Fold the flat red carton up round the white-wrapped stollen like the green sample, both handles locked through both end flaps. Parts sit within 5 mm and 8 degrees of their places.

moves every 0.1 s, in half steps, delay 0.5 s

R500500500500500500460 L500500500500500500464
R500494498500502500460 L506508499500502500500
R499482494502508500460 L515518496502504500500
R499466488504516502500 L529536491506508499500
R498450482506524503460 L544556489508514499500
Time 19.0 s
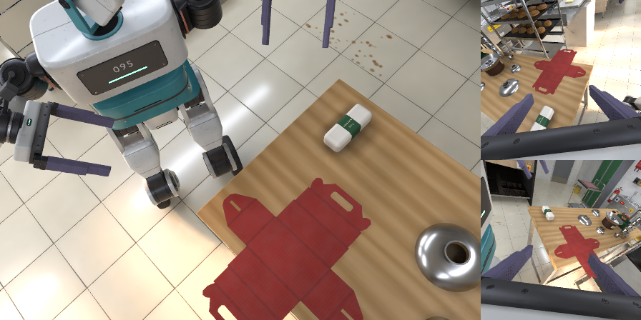C564 R404688347582557501518477404128e302707331 L505689405488563423404511524128e483684515

R499442478508528503460 L556566488508516499500
R497444477510530503460 L562570489508516497500
R495452477508530503460 L564570489510516497500
R495460475508532503465 L564568487510514497500
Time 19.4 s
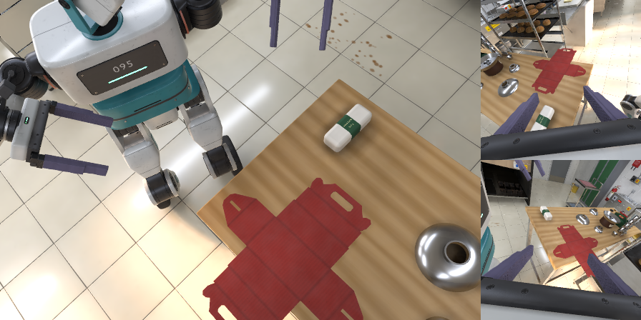C564 R403686346582557498514478403114e302706330 L507692405486564424404511527093e484685514

R497468475508532503500 L564568487510514497500
R497476475508532503500 L564568489508516497500
R495486477508532503500 L562570489508516497500
R493494477508530501500 L560570487510514497500
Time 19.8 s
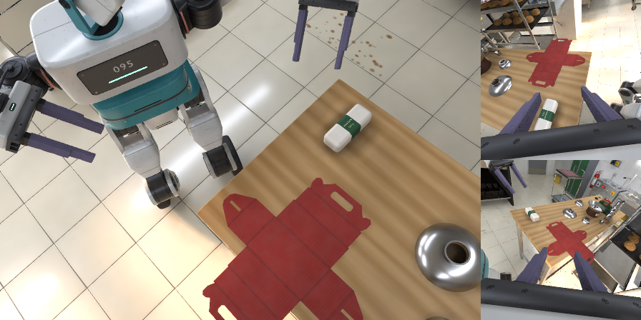C564 R403674341579560485493484402050e307692326 L520706402478569431408510539092e493685509

R493504477508530501500e493466511 L554572486510516497500
R493512477508532503500e486460516 L550574484512518497500
R492520479508532503500e486468515 L540574483512520497500
R493528477510530503500e495478509 L526572483512520497500
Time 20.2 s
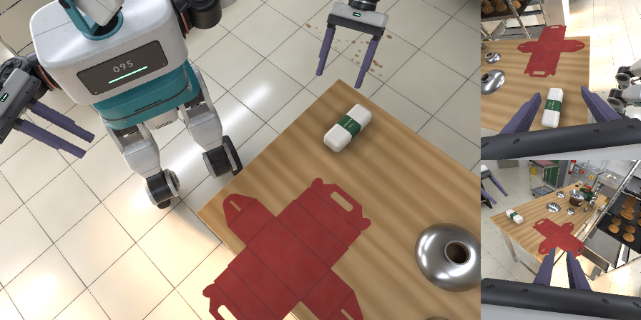C564 R402667336572563470470489405026e311680325 L534721400470573439414508551092e505685499

R493536477510530503500e497484506 L512556485510518497500
R492544479508530503500e495482509 L501536490506512497500
R492552481508532503500e500488504 L499520494504506496500
R490560481508532503500e508500497
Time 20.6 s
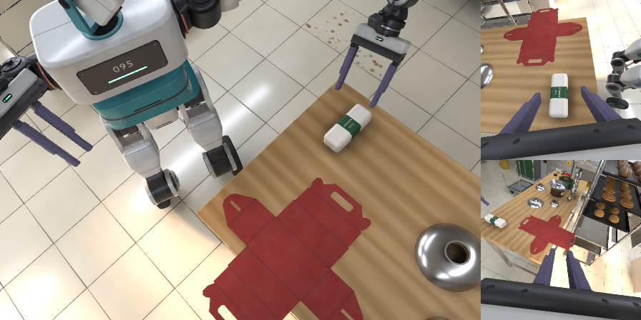C564 R401669331562566458448494415026e310673327 L545737397463578450422503563092e515687486

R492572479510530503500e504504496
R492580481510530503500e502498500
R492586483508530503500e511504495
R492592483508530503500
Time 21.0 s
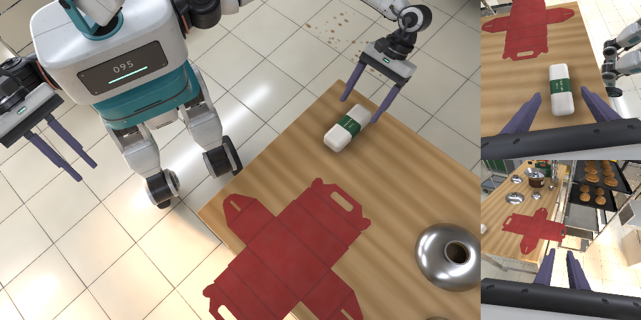C564 R399678326549571449430498429026e309668329 L548748394459582460430500572092e521691474

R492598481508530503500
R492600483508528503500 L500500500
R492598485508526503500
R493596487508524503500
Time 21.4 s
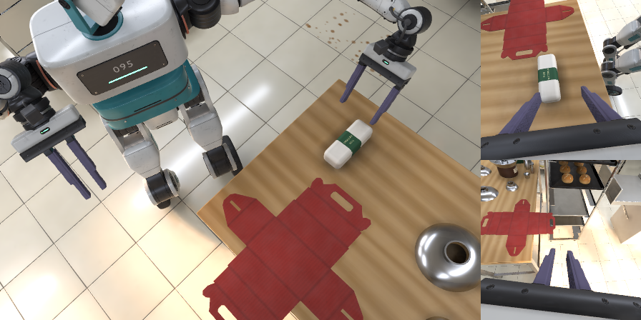C564 R397694321535575444415500448026e310668329 L548749394459582460430500572092e522691474

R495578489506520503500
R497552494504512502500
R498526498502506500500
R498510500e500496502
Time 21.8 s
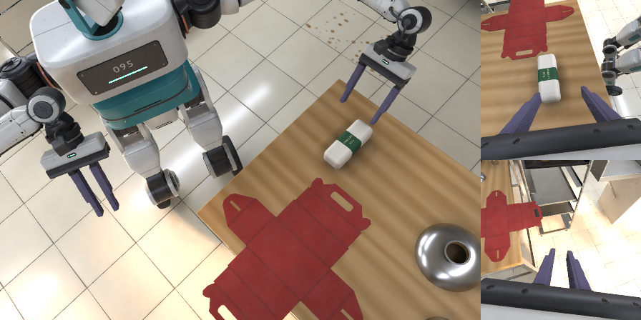C564 R396715317520579443405501468026e314674325 L548749394459582460430500572092e522691474

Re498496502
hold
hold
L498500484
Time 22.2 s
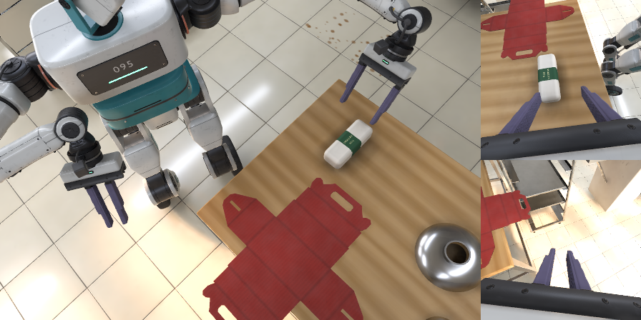C564 R395730315511582444402500480026e319682323 L548749394459582460430500572092e522691474

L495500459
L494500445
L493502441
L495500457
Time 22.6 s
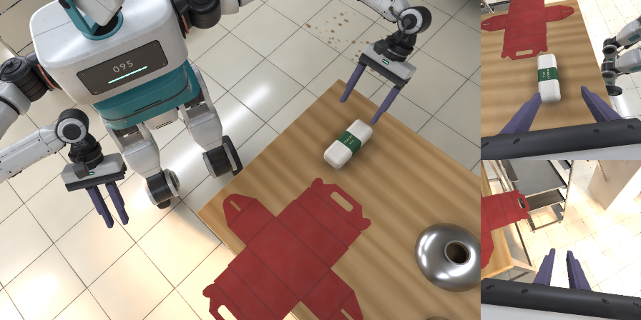C564 R395731315511582444402500480026e319682323 L548749394459582460430500572092e522691474

L498500482500498500500
hold
hold
L498502500
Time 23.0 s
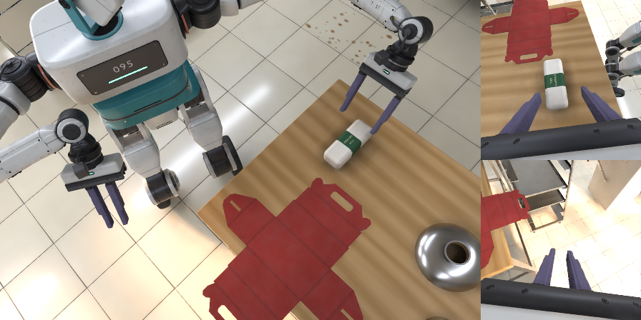C564 R395731315511582444402500480026e318682323 L547749385459582460430500572092e523692469

L495512495
L489526489
L480542480
L473552475498500500484
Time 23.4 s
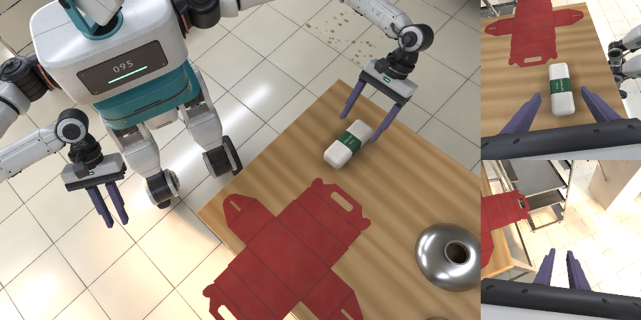C564 R395731315511582444402500480026e318682323 L546749381459582460430500571092e524693465

L474548477
L480538482
L487526486
L493516493
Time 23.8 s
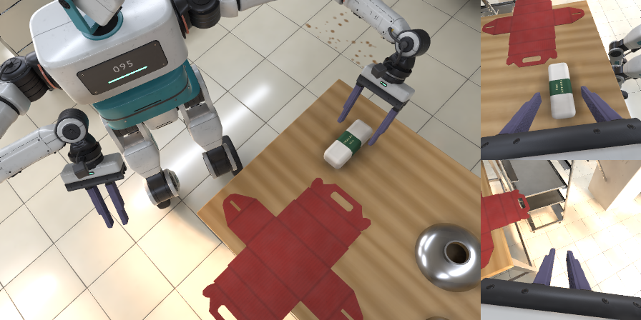C564 R395731315511582444402500480026e318682323 L545753379459582460430500571092e524694465

hold
L498500500
hold
hold
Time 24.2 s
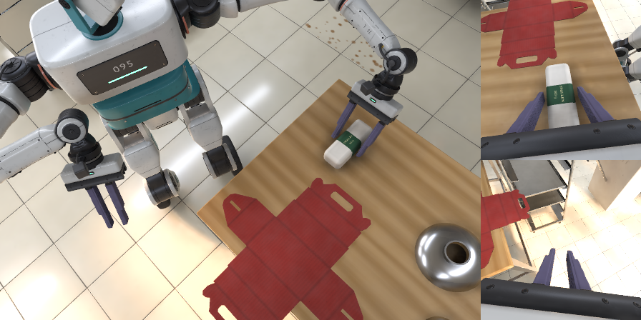C564 R395731315511582444402500480026e318682323 L540762375459582459430500571076e525696463

L500500500500500500478
hold
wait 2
L500500500
L500496500
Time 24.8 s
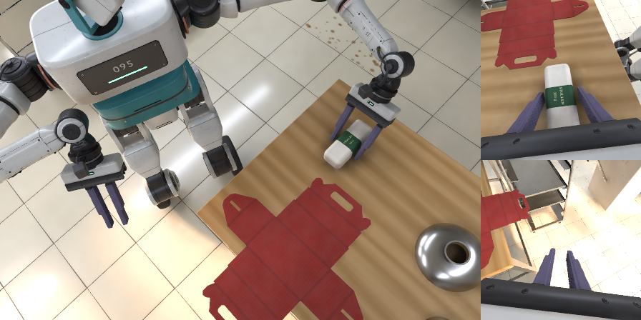C564 R395731315511582444402500480026e318682323 L539764374459582459430500571076e525696463

L500490500
L500472500
L500456500
L502448500
L502454500
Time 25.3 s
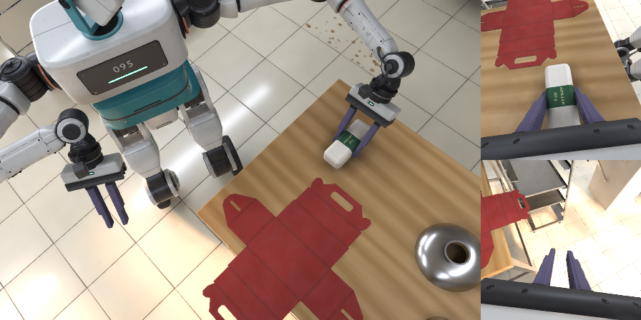C564 R395731315511582444402500480026e318682323 L539764374459582459430500571058e525696463

L500472500
L500490500
hold
L500498500
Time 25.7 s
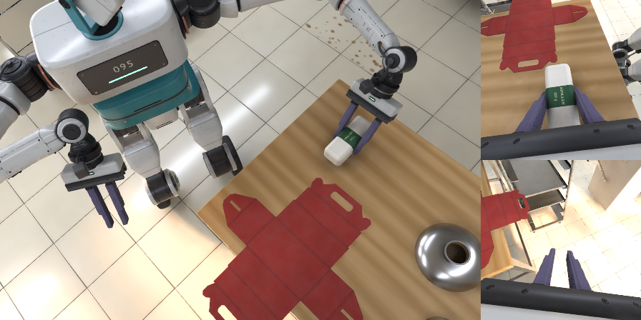C564 R395731315511582444402500480026e318682323 L539757374459582459430500571058e525695464

R500498500
R500490500e502486500 L500488500e500486498
R500474500e502470500 L500472500e500470498
R500460500e502458500 L500456500e500458498
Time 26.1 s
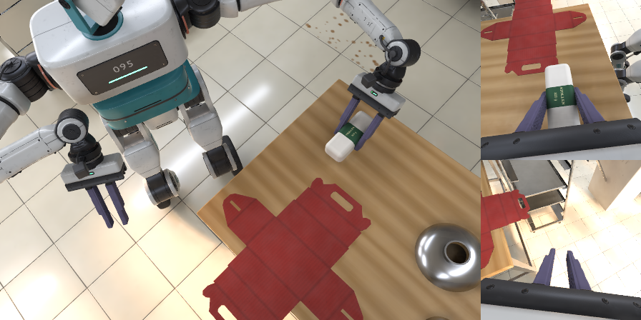C564 R395731315511582444402500480026e318682323 L539752374459582459430500571058e525694464

R500452502e502454500 L500452502e500452498
R500450500e502452500 L500450500e500450498
R500458500e500456500 L500454500e500454498
R498472500e500468500 L500468500e502468500
R498488500 Le502488498
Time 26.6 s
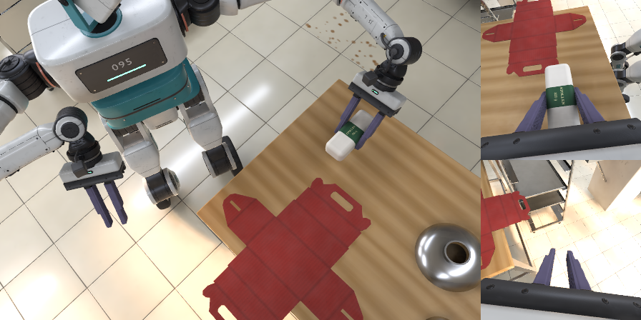C564 R395728315511582444402500480026e319678323 L539749374459582459430500571058e525691464

hold
L500496500
hold
hold
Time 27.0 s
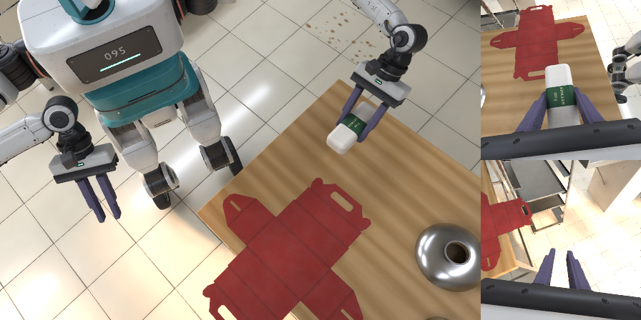C564 R395718315511582444402500480026e319668323 L539739374459582459430500571058e525681464

B500500501
B503500507
B508500519
R502500500 L502500502 B514500533
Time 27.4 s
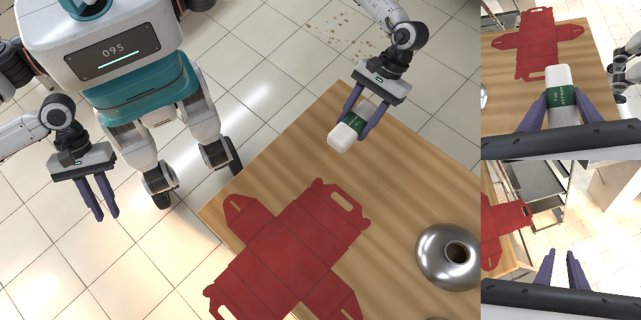C564 R395716315511582444402500480026e318667323 L539738374459582459430500571058e525679464

L502500502500500502500 B519501546
B524501557
R502500500 B527502565
R502500498 L502500502 B529502570
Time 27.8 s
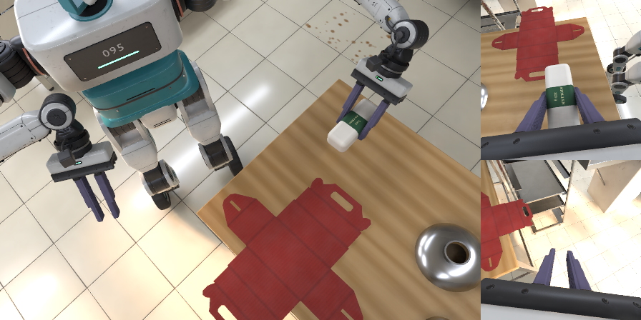C564 R396716315512582444402500480026e319667322 L540737375460582459429501571058e525679465

R502500500 B530502573
L500498502 B530502573
B529502570
B526502564
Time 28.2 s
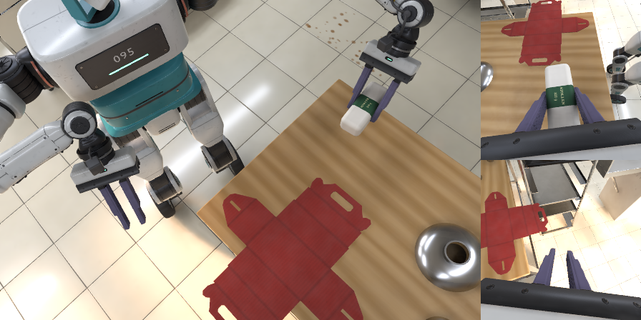C564 R415716310519582446406500467026e338667307 L550737389465581454421500561058e523679475

B523501555
B519501545
L500496498 B513500533
R498498500 L500498498 B508500520
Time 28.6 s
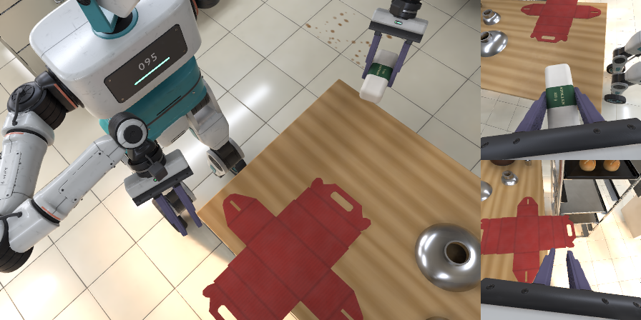C564 R448716307530582452415500447026e374667287 L562738414476581447409500542058e517679492

R496498500 L498496498
R496500498
L498498498
hold
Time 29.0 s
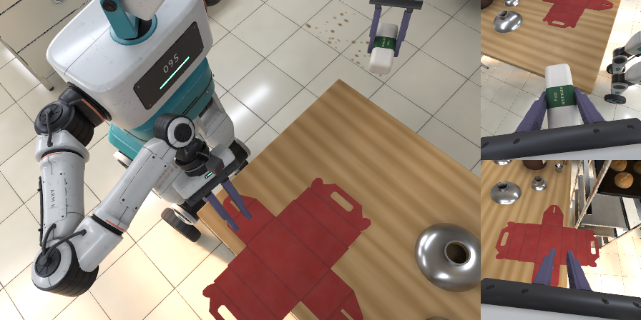C564 R474716310538582457426500433026e405667278 L568738435485581444403500525058e509679504

hold
hold
hold
R511508505
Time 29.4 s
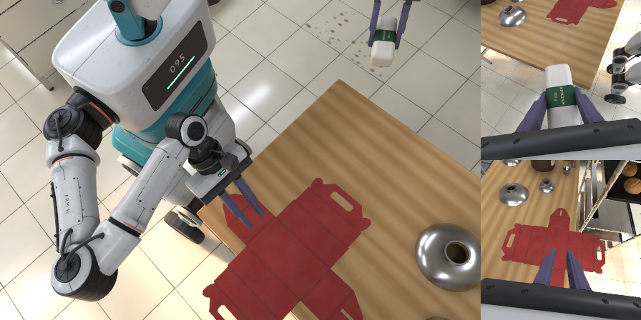C564 R479716311540582459428500431026e411667276 L568737439487581443402500522058e508679506

R525518511
R546532519
R561542525
R573548531
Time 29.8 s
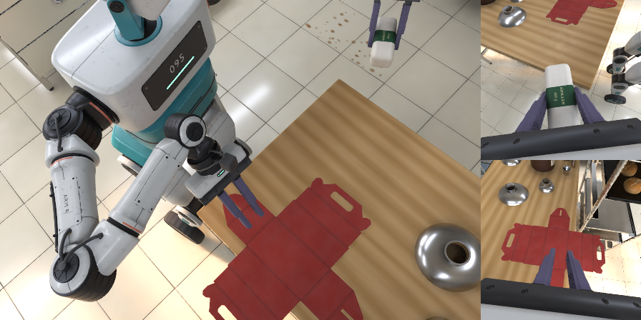C564 R479716311540582459428500431026e410667276 L568738439487581443402500522058e508679506

R577552533
R581552534
R580552536
R580552536
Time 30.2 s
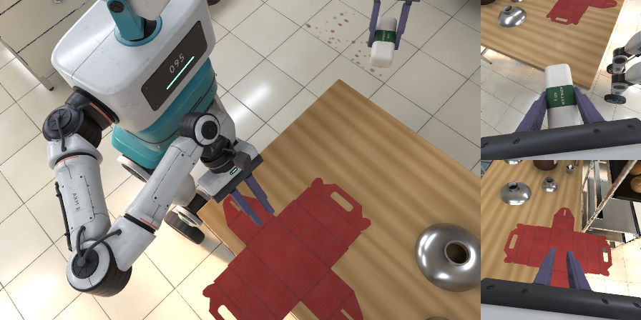C564 R486721314539582459428500431026e416669278 L568738439487582444402500522058e508679506

R581552534e558522551
R579550531
R575548531
R573550531
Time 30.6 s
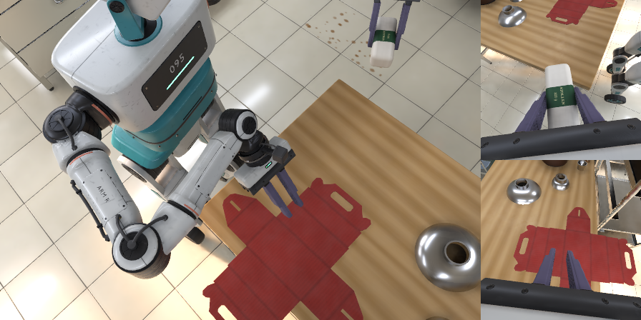C564 R503733322539582459428499431026e432675287 L568738439487582444402500522058e508679506

R569552530
R563554527
R556552523
R539540515
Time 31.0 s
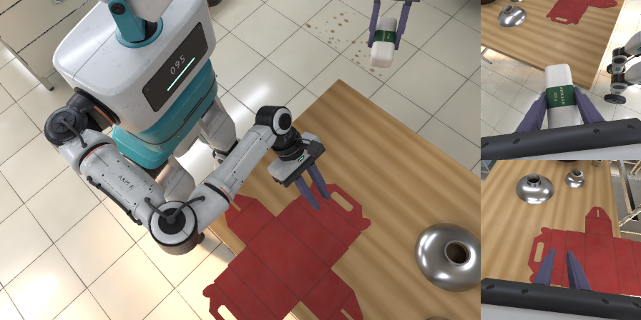C564 R520744329539582458428499431026e445680298 L568738439487582444402500522058e508680506

R521526509
R510514503
hold
hold
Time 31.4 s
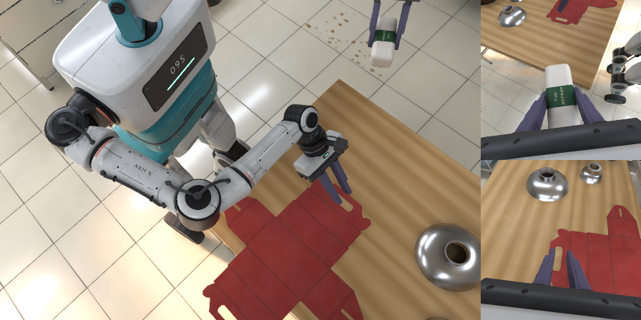C564 R534756336539582458428499431026e454687311 L568738439487582444402500522058e508680506

hold
R500510500
R500522500
R500522500
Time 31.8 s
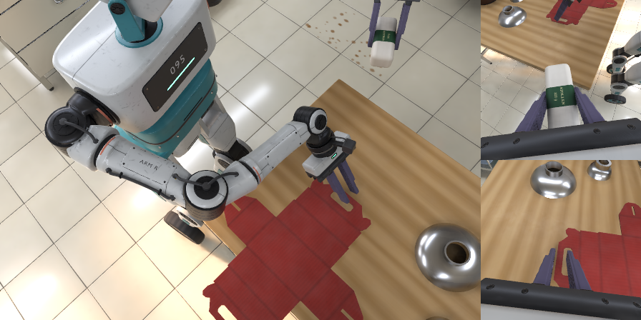C564 R539761338539582459428500431026e456691317 L568738439487581443402500522058e508680506

R500514500498500498500
hold
R498502502500500500500
hold
R498502502502500500486
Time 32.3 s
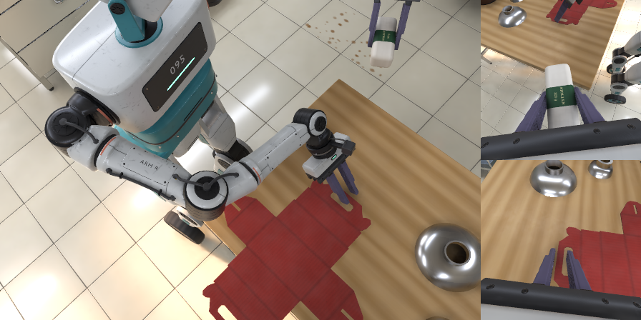C564 R539763338540582459428500431026e456692317 L568738439487581443402500522058e508680506

hold
hold
hold
R498502502500500502500
R502502502
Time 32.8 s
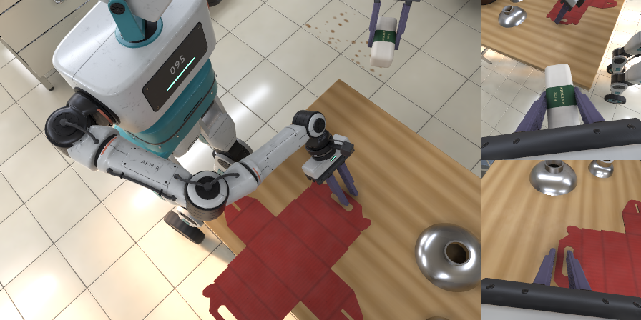C564 R539765337540581458428500431026e456693318 L568738439487581443402500522058e508680506

R499502506500498500500
R494500517500494500496
R488498533502488500500
R482498550500482500500
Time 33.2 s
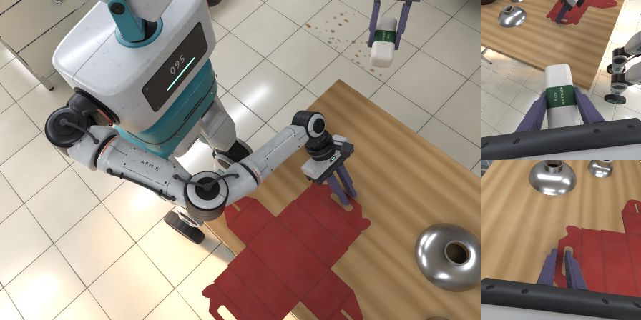C564 R539765337540581458428500431015e456693317 L568738439487581443402500522058e508680506

R477498562500478500500
R472500567500474500500
R468500569500472500500
R466500567500472500500
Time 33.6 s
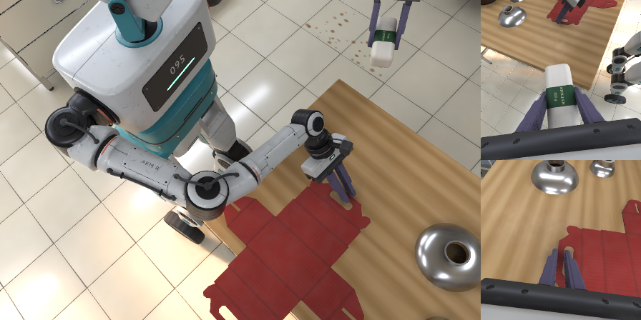C564 R538765339541581459429500429015e456693318 L568738439487581443402500522058e508680506

R464500564500474502500
R465500562500474502500
R463500562500472500500 L495500493500502500500
R461500558500472500500 L486500482500506500500
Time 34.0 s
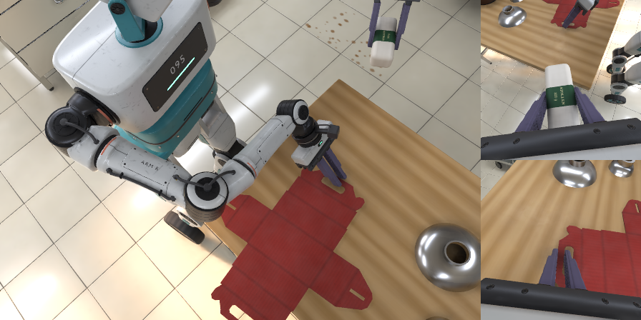C564 R533765352547581466442500418015e456693317 L568738439487581443402500522058e508680506

R460502554500474502500e502492500 L472504463500514500500
R460502552502474502500 L459506441500522500500
R460500552502472500500 L448508428500526500500
R458500547500472500500 L445508423500524500500
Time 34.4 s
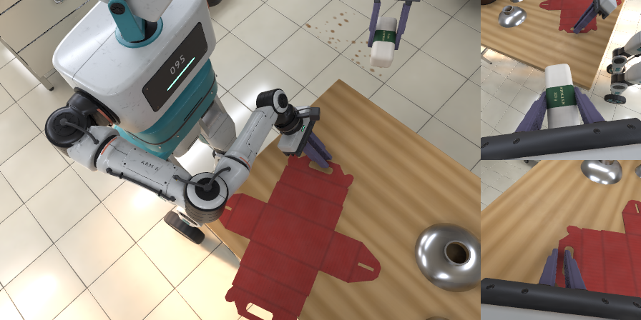C564 R525765366553582477460500408015e456693317 L568738439487581443402500522058e508680506

R457500543500474500500 L443510421500524500500
R457500541500474502500 L443508421498524500500
R457500539500474502500 L445508421498522500500
R455500537500472500500e499492494 L445508421500520500500
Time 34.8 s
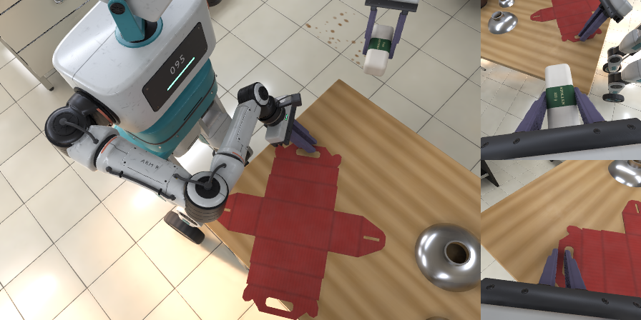C564 R516765379557582488480500402015e456692317 L563739431482582445405500532058e510681504

R456502533500472500500e499488492 L445506421500520500500
R458500529500472500500 L445506421500520500500e530510447
R459500527500474502500 L445508421500520500500e529508445
R459500525500474502500 L445508421498518500500e527510441
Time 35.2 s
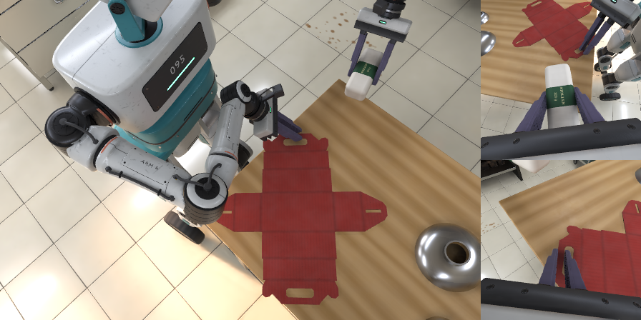C564 R507765388558582500500500400015e456692316 L551741413472582450413500549058e515684498

R459502521500474500500 L445508421498518502500
R462500518500476500500 L445508421500518500500
R470500513502480500500 L445510423500518500500
R479502508500486500500 L447510423500518500500
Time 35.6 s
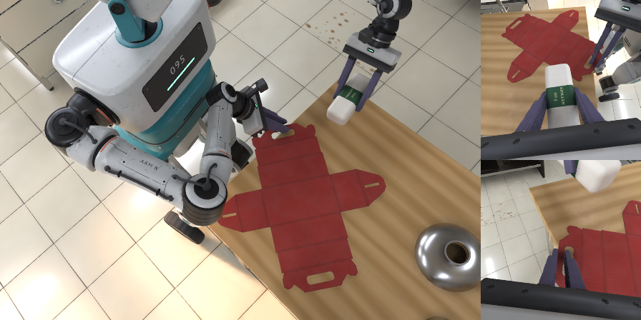C564 R497765395557581512522499402015e455691315 L539743395464582455422500562058e521687488

R487502507500490500510 L448510426500518500500
L448510426498518500500
R500494500 L452512430498518500500
R500484500 L455514436498518500500
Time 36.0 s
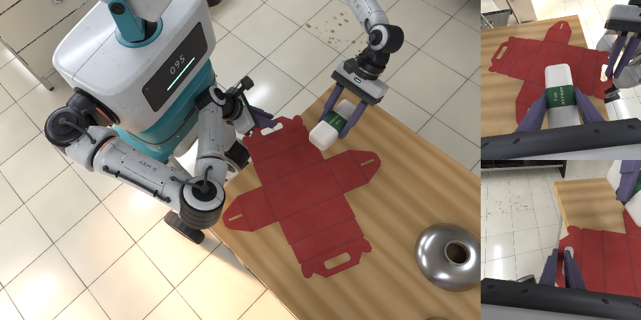C564 R488765400553582522540499408015e454689313 L527746378458582461431500573058e527690474

R508480497500500500540 L464512449500516500500
R521482490500500502540 L476510467500510500500
R538486484498500500540e499472494 L488504482498506500500
R551490480496500498540e499474494
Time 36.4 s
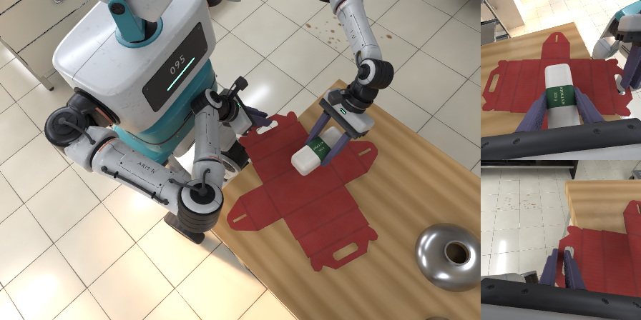C564 R485765401551581527547499412015e454689311 L515748361453582467442500582058e530693456

R551494478496500498540e498478496 L500500500
R545500479494500497540 Le502492500
R532502486494500497540 L500498500
R513502493496500498523
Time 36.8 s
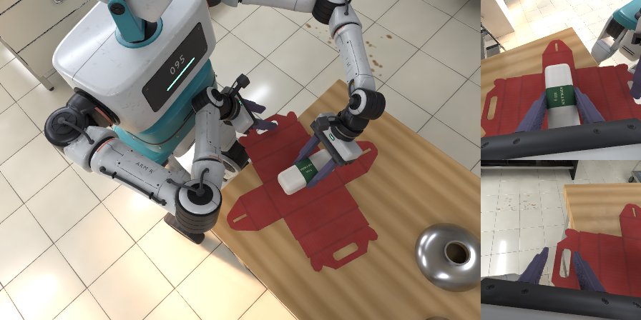C564 R487762400551582527547500412065e453686310 L508751349449582473452500588058e530695442

hold
hold
hold
hold
